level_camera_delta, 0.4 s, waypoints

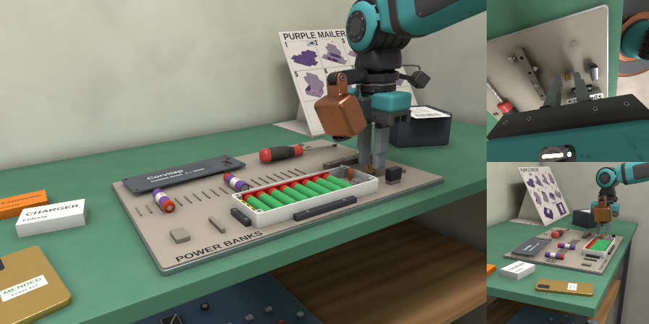R 217 216 630, 0 100 0, 46 0 -89, 23. Camera 1106, -2 32 95, 100 5 0

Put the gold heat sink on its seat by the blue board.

R500504501500500500500
